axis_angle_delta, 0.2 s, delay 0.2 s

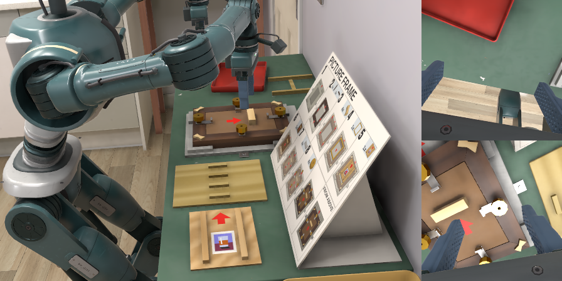R 447 -55 131, 0 -1 -100, -24 -97 1, 71. L 345 300 154, 0 -1 -100, 0 -100 1, 110. Base. Camera 371 -1265 662, -1 88 -47, 100 -2 -8

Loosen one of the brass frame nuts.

right position: -1.8 -0.4 -3.3; rotation: -0.05 0.03 -1.00 8.6; gripper: 5.0
left position: 0.0 1.2 0.0; rotation: 0.94 0.31 -0.13 0.3
base: 0.0 0.0 0.0
